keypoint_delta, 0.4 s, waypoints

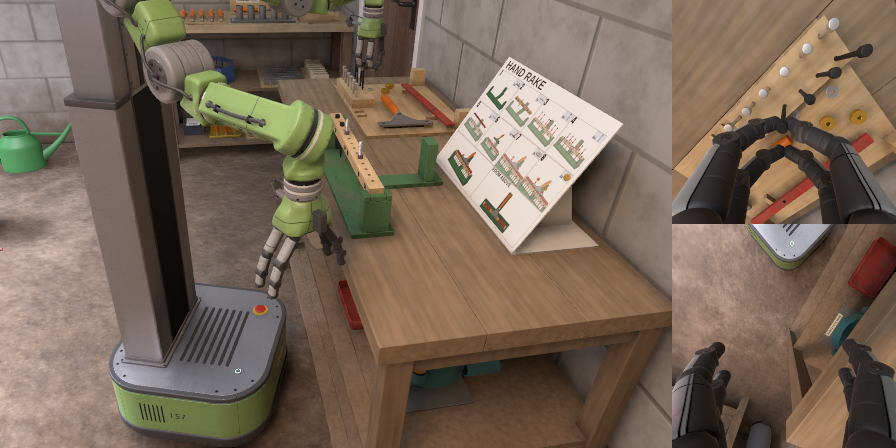R -36 564 739, 0 100 0, 75 0 66, 126, tips 18 -74 147, 18 74 147, -18 74 147, -18 -74 147. L 124 482 1686, 0 100 0, 54 -1 84, 2, tips 19 7 147, 18 -11 147, -18 -5 146, -18 7 146. Base. Camera 1399, 2 54 84, 100 -4 0

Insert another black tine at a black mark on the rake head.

R500500500500500500500500500 L504399430497500496502500503t500495497i500509497m500506497r500494498 B500500500
